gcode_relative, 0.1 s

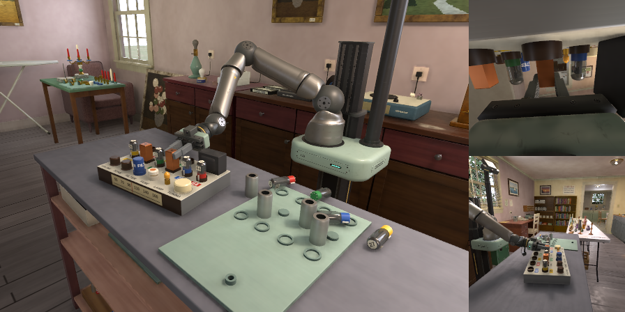R 625 -192 109, 96 18 -20, -18 98 0, 28. Base. Camera 1120 555 460, -67 -65 -37, -70 71 2

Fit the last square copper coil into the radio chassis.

G91 G1 X0.0 Y0.0 Z0.0 A0.0 B0.0 C0.0 S0.0
